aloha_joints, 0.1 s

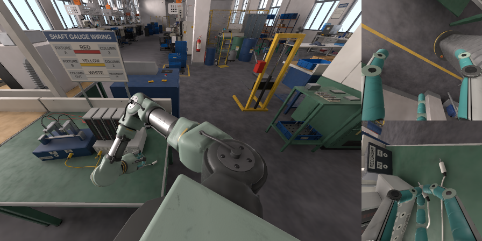R joints 87 23 -129 107 108 -126 35, 449 -291 60, 16 -73 -66, -15 64 -75, 6, tips 0 -8 144, 13 4 145, -11 4 146. L joints 125 65 -103 113 -115 127 -87, 399 356 358, 0 0 -100, 0 -100 0, 142, tips 0 82 147, 71 -41 147, -71 -41 147. Torso joints 457. Base. Head -60 40. Camera 69 -72 653, 38 -66 -64, -87 -50 0
[2.183, 1.136, -1.801, 1.964, -2.000, 2.218, -1.523, 1.00, 0.000, 0.082, 0.147, 0.071, -0.041, 0.147, -0.071, -0.041, 0.147, 1.510, 0.396, -2.254, 1.867, 1.890, -2.197, 0.615, 0.04, 0.000, -0.008, 0.144, 0.013, 0.004, 0.145, -0.011, 0.004, 0.146, 0.457, 0.000, 0.000, 0.000, -1.046, 0.698]

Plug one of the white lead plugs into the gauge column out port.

[2.181, 1.136, -1.801, 1.965, -2.000, 2.217, -1.522, 1.00, 0.000, 0.082, 0.147, 0.071, -0.041, 0.147, -0.071, -0.041, 0.147, 1.457, 0.452, -2.198, 1.943, 1.644, -2.225, 0.426, 0.00, 0.000, -0.008, 0.144, 0.006, 0.003, 0.143, -0.005, 0.003, 0.143, 0.458, 0.000, 0.000, 0.000, -1.045, 0.698]
